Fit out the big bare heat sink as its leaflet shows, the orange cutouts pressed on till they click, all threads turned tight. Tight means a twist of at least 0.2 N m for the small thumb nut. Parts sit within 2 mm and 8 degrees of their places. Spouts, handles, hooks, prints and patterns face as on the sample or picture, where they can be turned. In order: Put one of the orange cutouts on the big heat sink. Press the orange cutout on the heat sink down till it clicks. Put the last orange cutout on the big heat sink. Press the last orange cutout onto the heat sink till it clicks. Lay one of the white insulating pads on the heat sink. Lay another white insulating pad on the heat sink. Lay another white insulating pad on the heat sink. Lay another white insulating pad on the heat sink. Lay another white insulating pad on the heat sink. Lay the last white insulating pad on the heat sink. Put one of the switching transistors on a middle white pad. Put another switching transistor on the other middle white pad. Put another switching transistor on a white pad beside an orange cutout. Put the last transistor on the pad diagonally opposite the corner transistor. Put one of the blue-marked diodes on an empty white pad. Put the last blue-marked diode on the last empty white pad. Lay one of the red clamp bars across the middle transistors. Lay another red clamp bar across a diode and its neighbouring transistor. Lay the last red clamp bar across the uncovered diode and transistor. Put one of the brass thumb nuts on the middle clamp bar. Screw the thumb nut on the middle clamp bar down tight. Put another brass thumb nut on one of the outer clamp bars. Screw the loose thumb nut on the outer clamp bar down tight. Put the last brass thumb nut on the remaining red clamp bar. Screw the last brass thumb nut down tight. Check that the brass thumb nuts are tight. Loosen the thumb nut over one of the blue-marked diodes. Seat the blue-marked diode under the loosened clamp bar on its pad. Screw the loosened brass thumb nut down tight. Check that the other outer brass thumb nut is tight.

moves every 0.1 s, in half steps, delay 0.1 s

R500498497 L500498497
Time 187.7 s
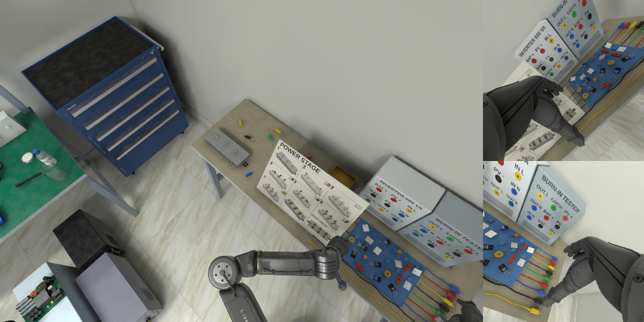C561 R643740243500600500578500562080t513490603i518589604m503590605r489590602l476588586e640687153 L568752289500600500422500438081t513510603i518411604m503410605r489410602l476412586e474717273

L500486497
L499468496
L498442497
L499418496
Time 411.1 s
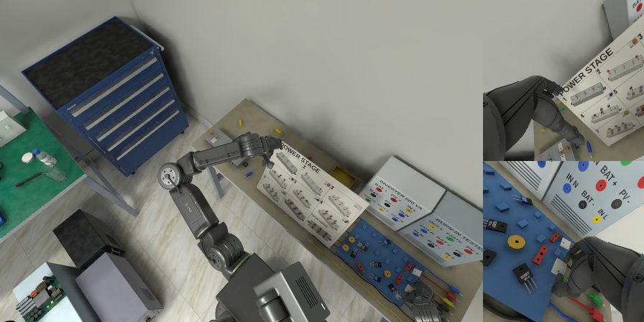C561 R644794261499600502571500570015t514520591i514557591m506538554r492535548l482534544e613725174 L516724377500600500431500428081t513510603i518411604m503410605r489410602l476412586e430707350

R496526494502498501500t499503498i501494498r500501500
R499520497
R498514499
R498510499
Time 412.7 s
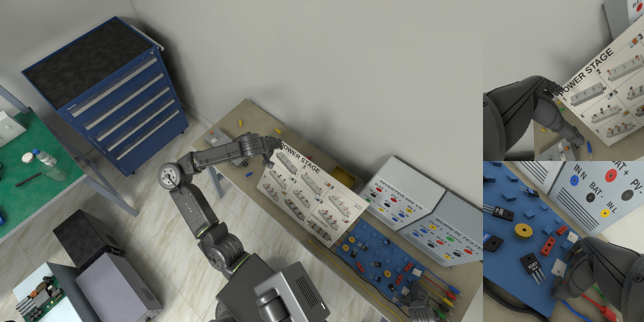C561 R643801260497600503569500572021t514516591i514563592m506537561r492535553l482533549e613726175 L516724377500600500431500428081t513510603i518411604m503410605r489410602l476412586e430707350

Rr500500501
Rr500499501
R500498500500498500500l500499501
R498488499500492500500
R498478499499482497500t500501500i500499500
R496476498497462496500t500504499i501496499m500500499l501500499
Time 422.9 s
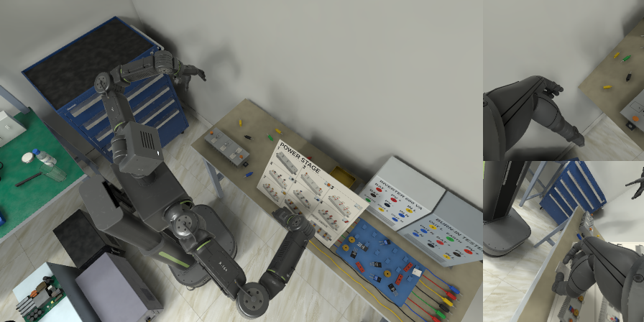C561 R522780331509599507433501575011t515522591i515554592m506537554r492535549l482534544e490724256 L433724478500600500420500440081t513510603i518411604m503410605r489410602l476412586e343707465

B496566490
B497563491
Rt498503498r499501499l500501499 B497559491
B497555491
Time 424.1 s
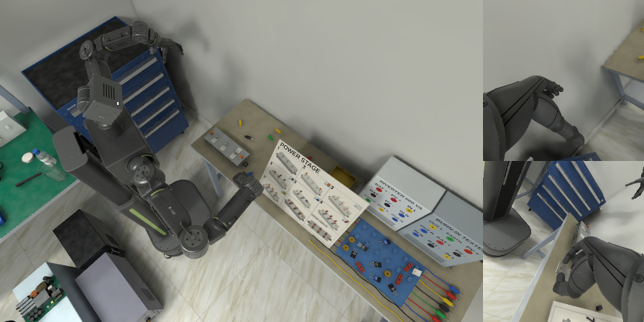C561 R482780371510599506438501579010t513523591i515555592m506537554r491536548l482535544e446724297 L403724523500600499416500445081t513510603i518411604m503410605r489410602l476412586e313707516

B500507499
hold
Rt501502498
hold
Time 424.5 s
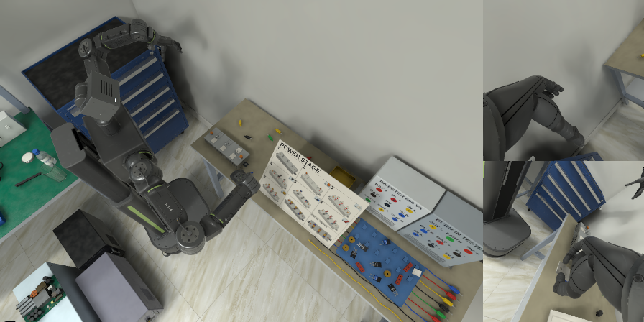C561 R480780373510599506439501579010t513523591i515555592m506537554r491536548l482535544e443724300 L401724526500600499416500445081t513510603i518411604m503410605r489410602l476412586e311707519

hold
hold
R496486507
R494474517500498500500
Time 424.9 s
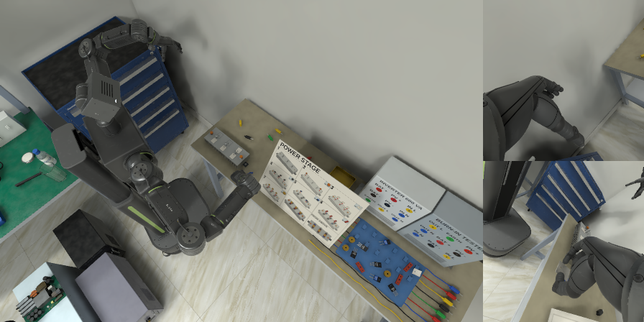C561 R481780373510599507439501579010t514522591i515555592m506537554r491536548l482535544e443724300 L402724525500600500416500445081t513510603i518411604m503410605r489410602l476412586e311707519

R488472538500496500500
R483478562500494500500
R477488593500494500500
R473494617500494500500
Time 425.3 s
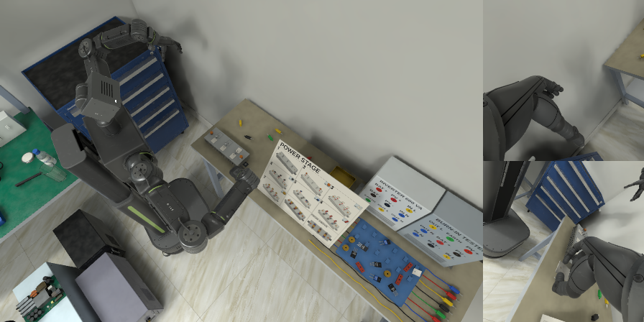C561 R479777378510599507437501578010t514522591i515555592m506537554r491536548l482535544e446723302 L402724525500600500416500445081t513510603i518411604m503410605r489410602l476412586e311707519

R466498638502492500500
R463498650502492500500e578482600
R462500655502490500500e578480616
R462498655502490499500e572478627
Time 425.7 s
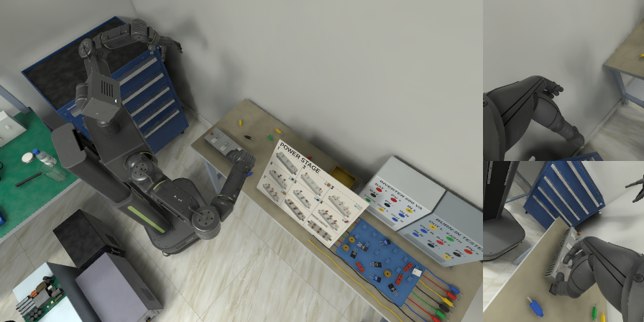C561 R475776400509599507434501575010t514522591i515555592m506537554r491536548l482535544e458721315 L402724525500600500416500445081t513510603i518411604m503410605r489410602l476412586e311707519

R465498644502492499500
R468500628502492499500
R473508602
R478520579502496500500
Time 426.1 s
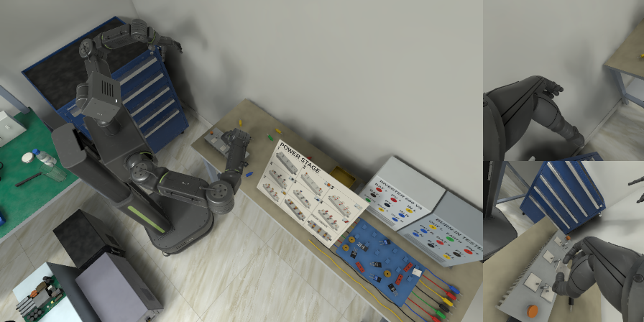C561 R469776425509599507430501571010t514522591i515555592m506537554r491536548l482535544e469718335 L402724526500600500416500445081t513510603i518411604m503410605r489410602l476412586e311707519

R486542550502496500500
R493558527
R498560510e505526522
R500550502e503516513
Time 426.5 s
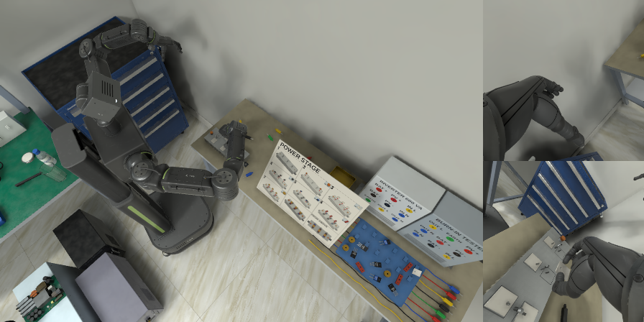C561 R466782436508599508428501569010t514522591i515555592m506537554r491536548l482535544e472721347 L401724526500600500416500445081t513510603i518411604m503410605r489410602l476412586e311707519

R499532498e501510506
hold
hold
hold
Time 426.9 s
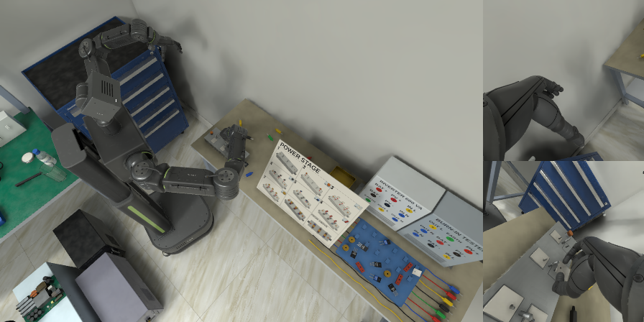C561 R466789436508599508428500569010t514522591i515555592m506537554r491536548l482535544e472723348 L401724526500600500416500445081t513510603i518411604m503410605r489410602l476412586e311707519

hold
R500500498
R501502496
hold
R499504498
R499504498
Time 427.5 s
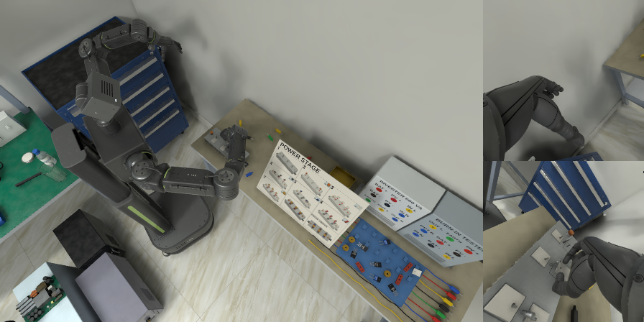C561 R466789436508599508428500569010t514522591i515555592m506537554r491536548l482535544e472724348 L401724526500600499416500445081t513510603i518411604m503410605r489410602l476412586e311707519

R499506498
hold
hold
hold
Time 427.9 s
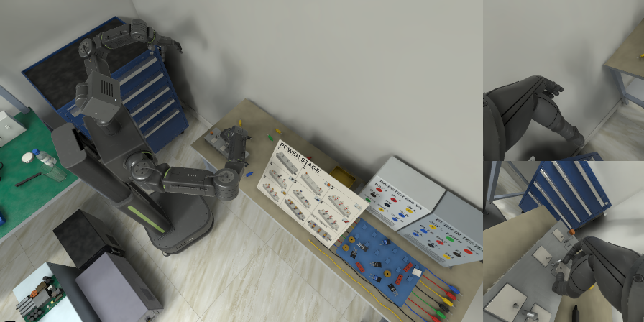C561 R466790436508599508428500569010t514522590i515555592m506537554r491536548l482535544e472724348 L402724526500600500416500445081t513510603i518411604m503410605r489410602l476412586e311707519

hold
R498504500
R498508500502500499500
R499510498
R499510498
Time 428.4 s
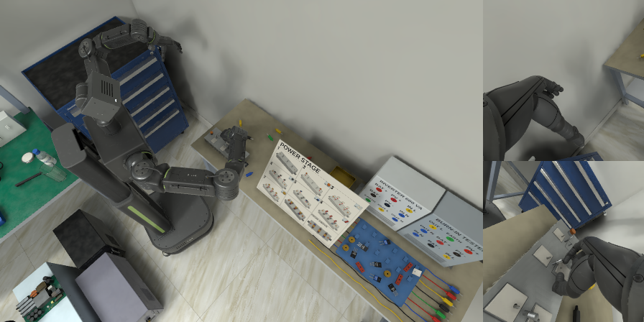C561 R466791436509599509428500569011t514522591i515554592m506537554r491536548l482535544e472725348 L402724526500600500416500445081t513510603i518411604m503410605r489410602l476412586e311707519

hold
Rt500502500i501496498
Rt500501500i500498499
Rt500499500i500501500
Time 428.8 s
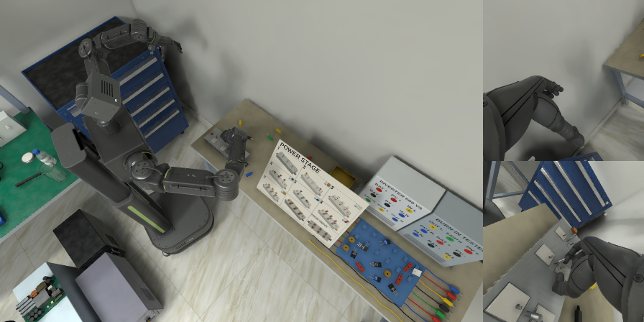C561 R466792436509599509428500569011t514522591i515554592m506537554r491536548l482535544e472725348 L401724526500600500416500445081t513510603i518411604m503410605r489410602l476412586e311707519

Ri500502500
Rt500498499i500503500
Rt500497500i500503500
Rt499497500i499505500m500500503r500499502l500499502
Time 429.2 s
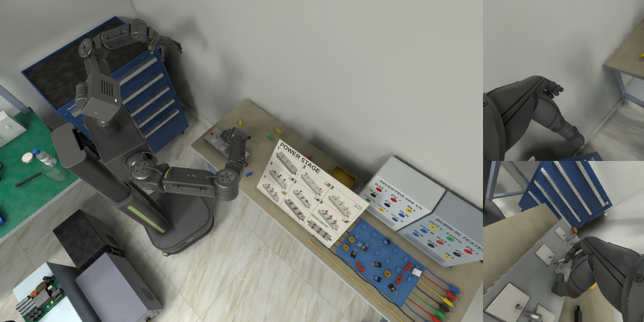C561 R466792436509599509428500569013t514521590i515557592m506537554r491536548l482535544e472725348 L401724526500600499416500445081t513510603i518411604m503410605r489410602l476412586e311707519

Rt500498500m500500505r500498503l501498503
Ri499502500m500500505
Rr500499502l501499502
Rm500500502r500500502
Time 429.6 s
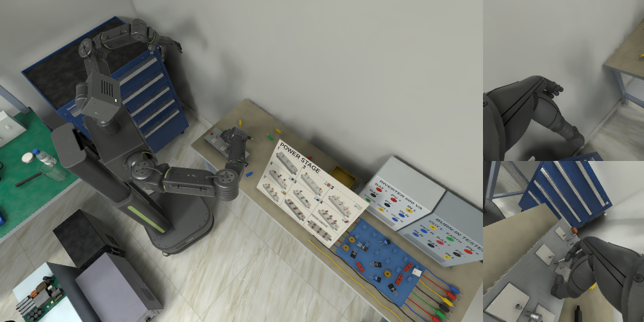C561 R466792436509599509428500569018t514518590i514561592m506537559r491534551l482533546e472725348 L401724526500600500416500445081t513510603i518411604m503410605r489410602l476412586e311707519

R499494498m500500502l500500501
R499486498r500500502l500500501
R499468498m500500502l500500501
R499454498r500500502l500500501
R497442497r500500502l500500501
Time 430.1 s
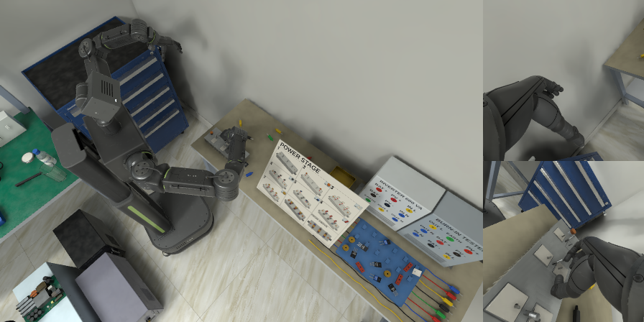C561 R466790436509599509428500569018t514518590i514560592m506537562r491534553l482532548e472725347 L402724526500600499416500445081t513510603i518411604m503410605r489410602l476412586e311707519

R493440496l500500501e498472491
R482448487l501500501e497470489
R472460481
R458476469
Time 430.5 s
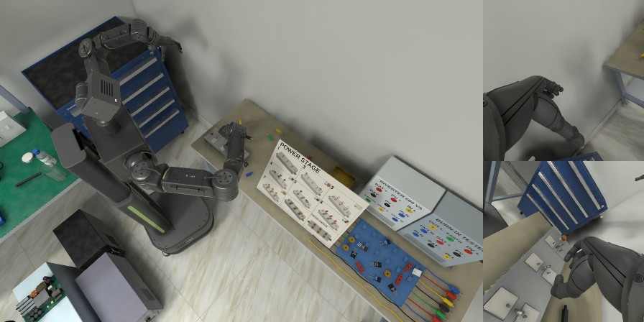C561 R466782435509599509428500569018t514518590i514560592m506537562r491534555l482532549e472720345 L402724526500600500416500445081t513510603i518411604m503410605r489410602l476412586e311707519

R446486462
R431496452
R420500447
R424500450e486494457
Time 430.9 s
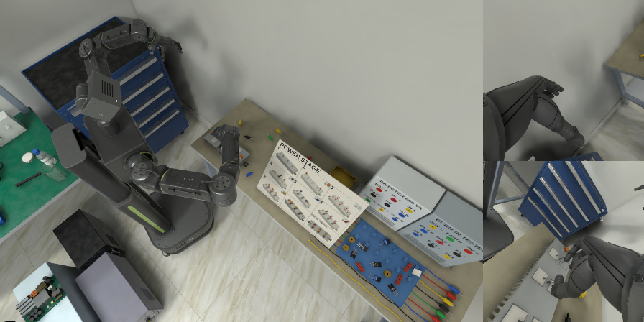C561 R457778430510599509428500569018t514518590i514560592m506537562r492534555l482532550e470718339 L402724526500600499416500445081t513510603i518411604m503410605r489410602l476412586e311707519

R436500458
R461500474
R481500485
hold
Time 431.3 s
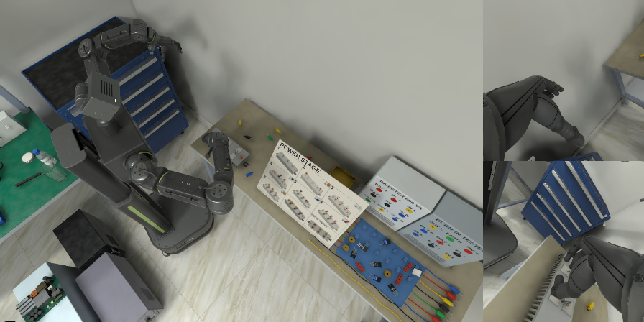C561 R447778423510599510428500569018t514518590i514560592m506537562r492534555l482532550e468717332 L401724526500600500416500445081t513510603i518411604m503410605r489410602l476412586e311707519

hold
hold
hold
B500497500
B500492501
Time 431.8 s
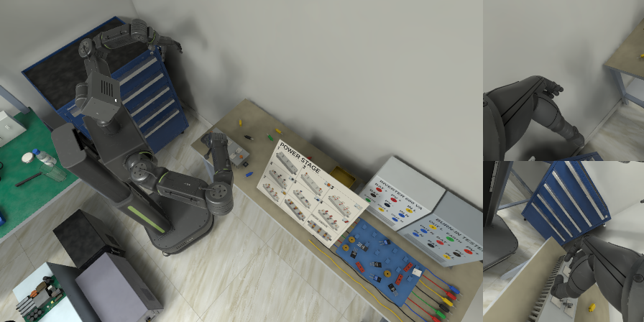C561 R445778422509599509428500569018t514518590i514560592m506537562r492534555l482532550e467717332 L402724526500600500416500445081t513510603i518411604m503410605r489410602l476412586e311707519

B501486502
B502480503
B502474504
B502468504
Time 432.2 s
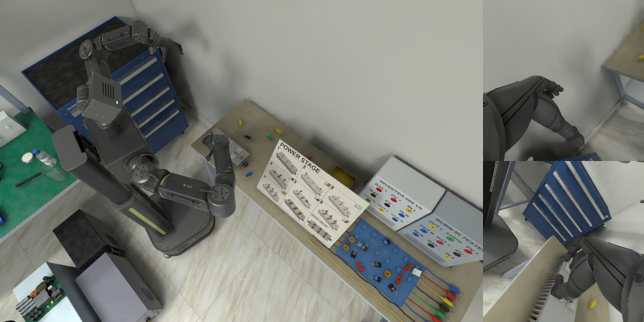C561 R448778419509599509428500569018t514518590i514560592m506537562r492534555l482532550e471717328 L404724522500600499417500445081t513510603i518411604m503410605r489410602l476412586e314707515

B502463505
R499498498 B503457506
B503452507
B504448507
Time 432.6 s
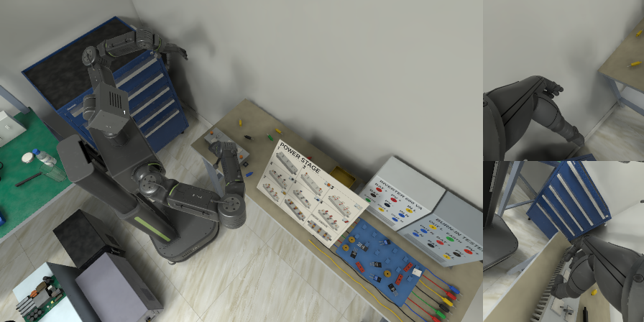C561 R456778408509599509427500568018t514518590i514560592m506537562r492534555l482532550e480717318 L411724511500600499417500444081t513510603i518411604m503410605r489410602l476412586e321707502

B504444507
B504440508
B504435509
B505432509
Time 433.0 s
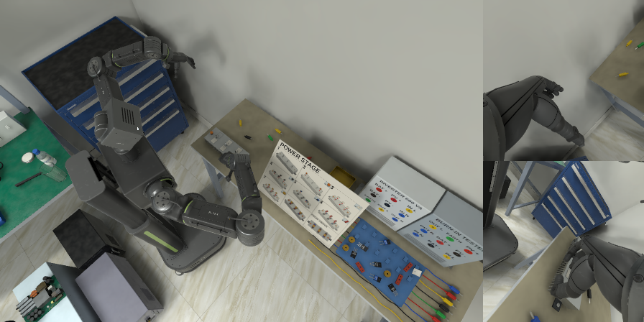C561 R470778392509599509425500566018t514518590i514560592m506537562r492534555l482532550e496717303 L422724494500600499418500442081t513510603i518411604m503410605r489410602l476412586e332707484

B505429509
B505427510
B506425511
B506423511
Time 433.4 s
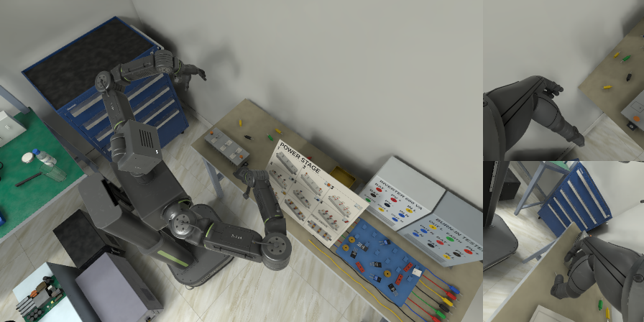C561 R488778373508599510424500564018t514518590i514560592m506537562r492534555l482532550e516717284 L437724473500600499420500440081t513510603i518411604m503410605r489410602l476412586e347707460

B506422510
B505421510
B506421511
B506421511
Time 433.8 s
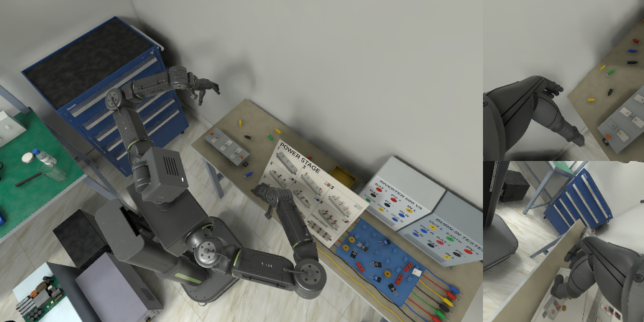C561 R505778354508599510422500562018t514518590i514560592m506537562r492534555l482532550e538717264 L452724453500600499422500438081t513510603i518411604m503410605r489410602l476412586e365707435

B506422511
B505423510
B505425510
B505427510
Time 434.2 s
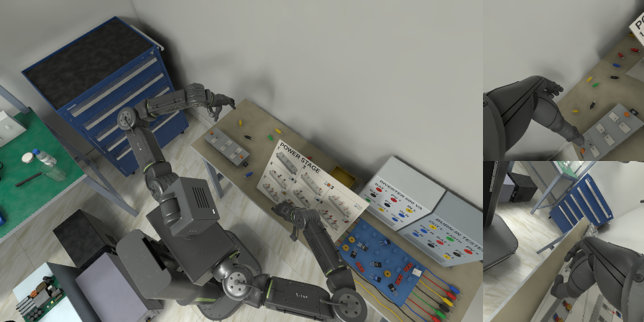C561 R529778331508599510420500560018t514518590i514560592m506537562r492534555l482532550e562717244 L472724428500600500424500435081t513510603i518411604m503410605r489410602l476412586e383707410

B505429510
B505432509
B505435509
B504439508
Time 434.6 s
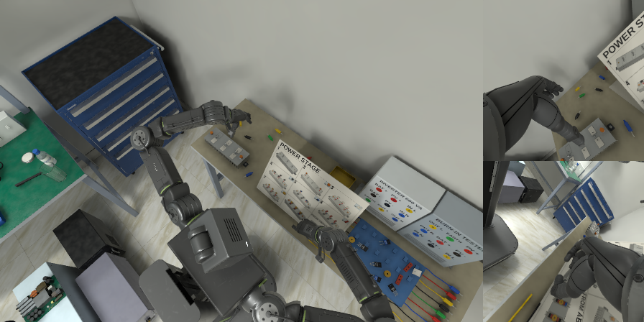C561 R548778312507599511418500557018t514518590i514560592m506537562r492534555l482532550e584717227 L489724408500600500426500433081t513510603i518411604m503410605r489410602l476412586e400707387

B504443508
B503448507
B503453507
B503458506
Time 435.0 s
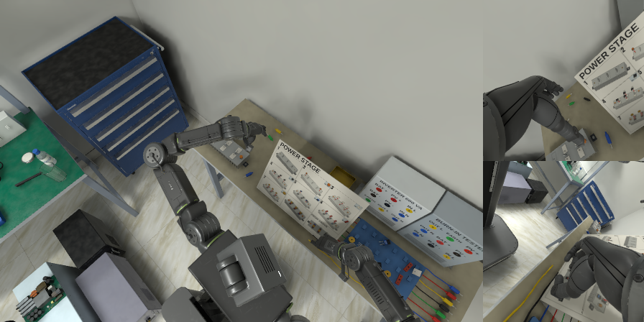C561 R564778298507599511417500555018t514518590i514560592m506537562r492534555l482532550e602717213 L503724392500600500427500431081t513510603i518411604m503410605r489410602l476412586e415707370

B503463505
B502468504
B502473503
B502479503
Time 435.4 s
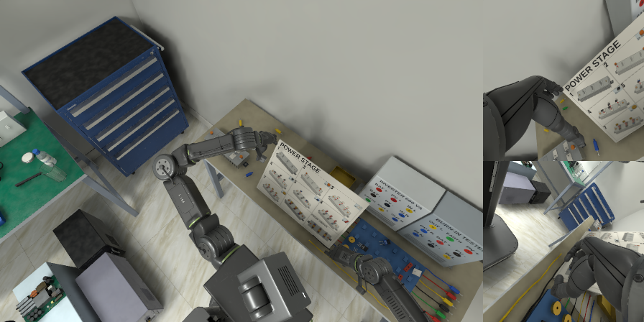C561 R575778288507599511416500554018t514518590i514560592m506537562r492534555l482532550e614717205 L512724382500600500428500430081t513510603i518411604m503410605r489410602l476412586e425707358

B501486502
B500492501
hold
hold
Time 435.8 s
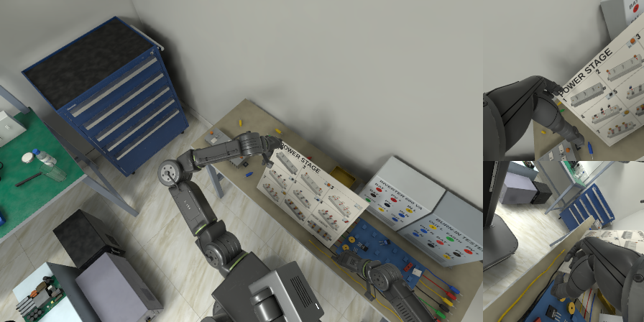C561 R580778284507599511416500554018t514518590i514560592m506537562r492534555l482532550e619717201 L517724377500600500429500430081t513510603i518411604m503410605r489410602l476412586e429707353

hold
hold
hold
hold
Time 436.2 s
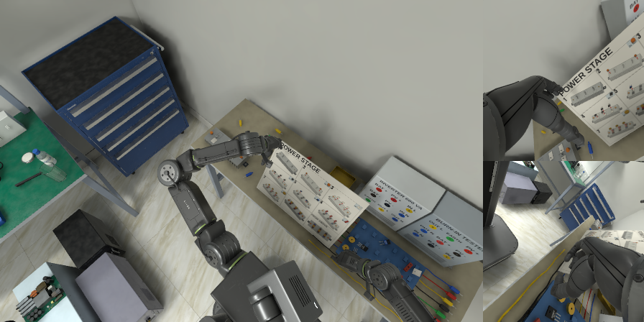C561 R580778285507599511416500554018t514518590i514560592m506537562r492534555l482532550e619717201 L516724378500600499429500430081t513510603i518411604m503410605r489410602l476412586e429707353

hold
hold
R517502497503500499500t500497500i500503500
R538506494505502498500
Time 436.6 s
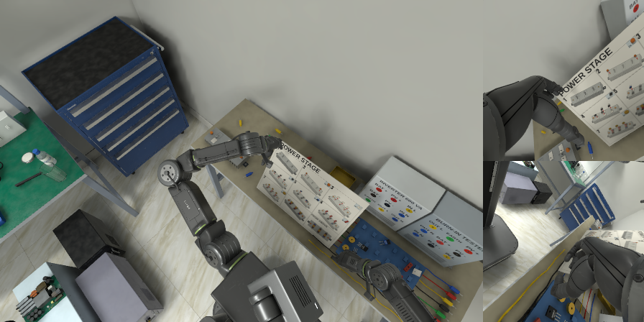C561 R580778285507599511416500554018t514518590i514560592m506537562r492534555l482532550e619717201 L516724378500600499429500430081t513510603i518411604m503410605r489410602l476412586e429707353

R569512490508504497500
R592516488511506496500
R618520485514506498500
R636522484517508497500
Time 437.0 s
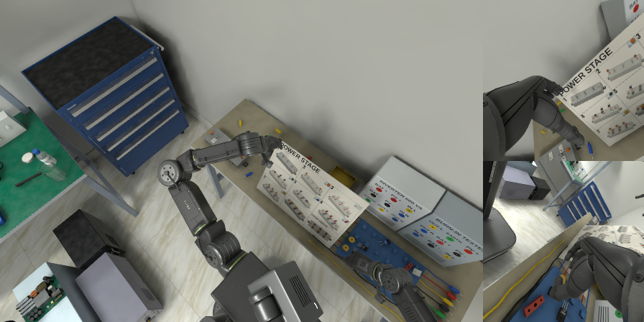C561 R592780284509598516417499556022t514515590i514563592m506537562r492534555l482532550e618720196 L516724378500600499429500430081t513510603i518411604m503410605r489410602l476412586e429707353

R645524482518508495500
R648524481517508492500e494514480
R650526482517508492500
R649524484517508492500t499500500
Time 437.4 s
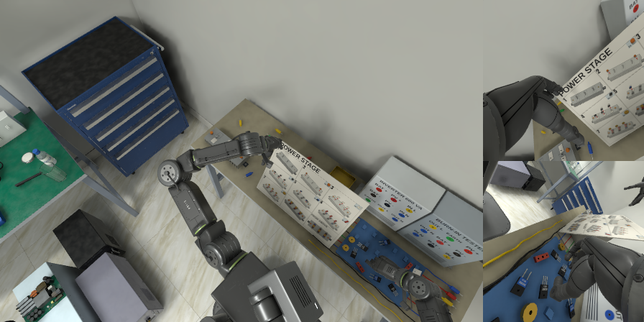C561 R613784282511597524419495558022t514515590i514563592m506537562r492534555l482532550e616724189 L516724377500600499429500430081t513510603i518411604m503410605r489410602l476412586e429707353

R649526484519508493500
R645524484518508491500
R633522485517508492500
R616518488514508493500e512520545
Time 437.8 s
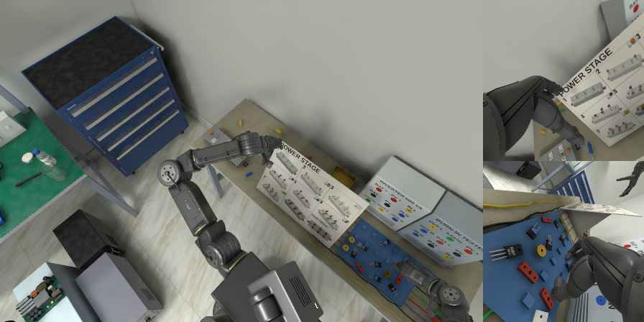C561 R642788279516593534422491561022t513515590i514563592m506537562r492534555l482532550e617727191 L516724378500600500429500430081t513510603i518411604m503410605r489410602l476412586e429707353

R588516491511506494500
R562510494507504494500
R535506496
hold
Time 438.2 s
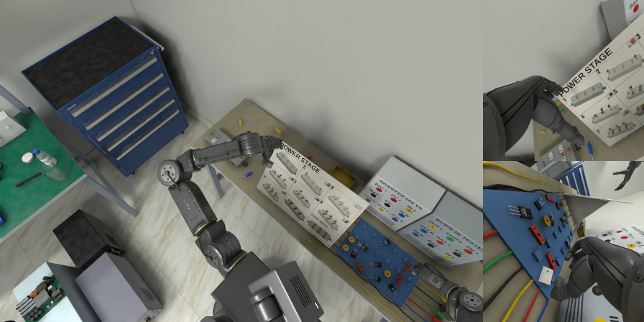C561 R657791277519590539423489563022t513515590i514563592m506537562r492534555l482532550e618731198 L516724378500600500429500430081t513510603i518411604m503410605r489410602l476412586e429707353

hold
hold
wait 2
R499506497
R497514496
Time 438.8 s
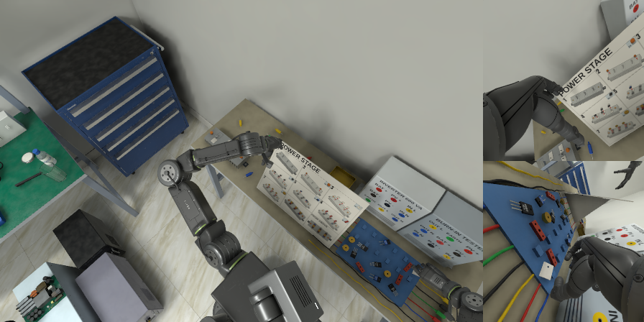C561 R658791277520590539423489563022t513515590i514563592m506537562r492534555l482532550e618731199 L516724377500600500429500430081t513510603i518411604m503410605r489410602l476412586e429707353

R495522496
R495522496
R496522498
R498520499
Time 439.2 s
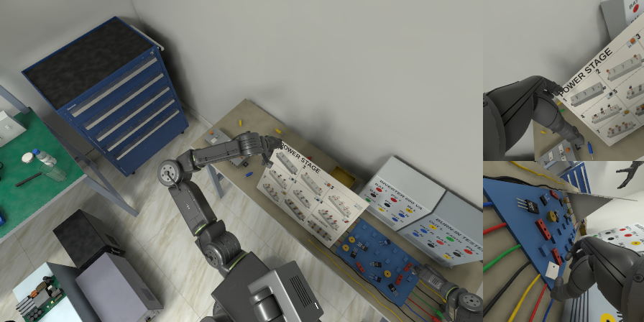C561 R658795277520590539423489563022t513515590i514563592m506537562r492534555l482532550e618733199 L516724377500600500429500430081t513510603i518411604m503410605r489410602l476412586e429707353

R500520504e500520513
R502518505
R502516505
R500510504
